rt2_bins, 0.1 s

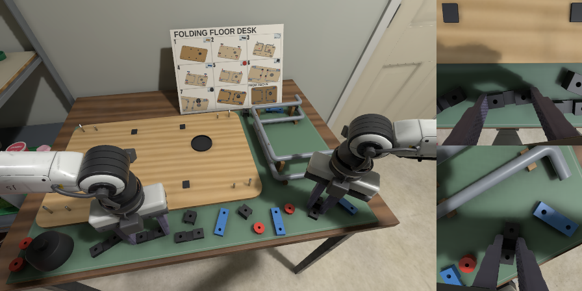R 356 -303 25, 0 0 -100, -61 -80 0, 21. L 347 126 25, 0 -1 -100, 15 -99 1, 67. Base. Camera 148 -11 535, 66 -10 -74, -14 -99 0

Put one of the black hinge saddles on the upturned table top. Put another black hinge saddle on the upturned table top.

0 129 129 136 128 128 128 233 128 128 137 128 128 128 138 128 128 128
